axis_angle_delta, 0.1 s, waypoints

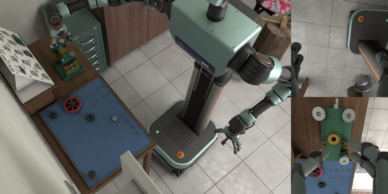R 410 -649 1025, 0 -1 -100, -100 -2 0, 37, tips 0 -27 145, 12 26 146, -12 27 146. L 92 309 836, 0 0 -100, 0 -100 0, 126, tips 0 75 145, 12 -74 147, -12 -74 147. Base. Camera 825 413 2446, -33 -32 -89, -73 68 2

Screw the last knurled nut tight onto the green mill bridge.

right position: 2.3 8.3 0.2; rotation: 0.02 0.00 1.00 34.8; gripper: 3.7; thumb: 0.0 0.0 0.0; index: 0.0 0.0 0.0; middle: 0.0 0.0 0.0
left position: 0.1 0.0 0.0; rotation: -0.94 -0.35 0.04 0.1
base: -0.1 0.1 0.0
